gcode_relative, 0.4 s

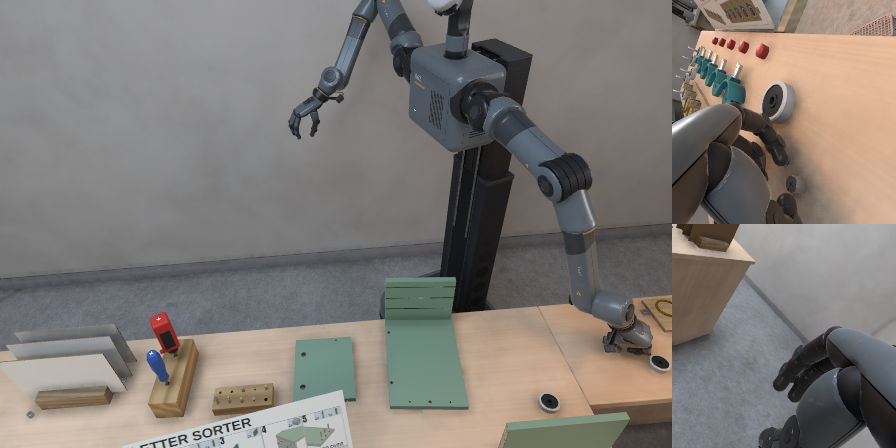R 437 -339 299, 13 1 -99, 99 0 13, 37, tips 17 20 124, 26 73 125, 6 73 125, -15 73 121. L -102 690 12, -11 -34 -93, 82 -56 10, 14, tips 17 -25 108, 26 -68 109, 6 -44 74, -13 -41 67. Base. Camera 827 1133 1084, -24 -74 -63, -93 36 -6

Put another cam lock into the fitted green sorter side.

T1 G91 G1 X0.0 Y0.0 Z0.0 A0.0 B0.0 C0.0 S36.9
T2 G91 G1 X0.2 Y0.2 Z-4.1 A0.0 B0.0 C0.0 S13.6
